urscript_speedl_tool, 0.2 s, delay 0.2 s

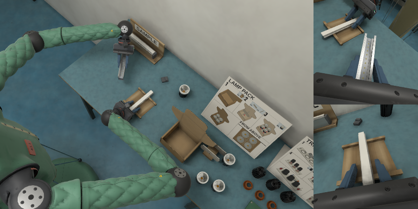R -53 1449 611, 60 56 58, 70 0 -72, 46. L -127 1366 825, -7 69 -72, -99 1 10, 32. Base. Camera 1470, 5 92 39, 100 -5 0

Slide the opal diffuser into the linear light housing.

speedl(in_tool([0.000, 0.000, 0.000, 0.00, 0.00, 0.00]), a=5) # right
rq_move(254) # right
speedl(in_tool([0.000, 0.000, 0.000, 0.00, 0.00, 0.00]), a=5) # left
rq_move(255) # left
set_base([0.000, 0.000, 0.00])
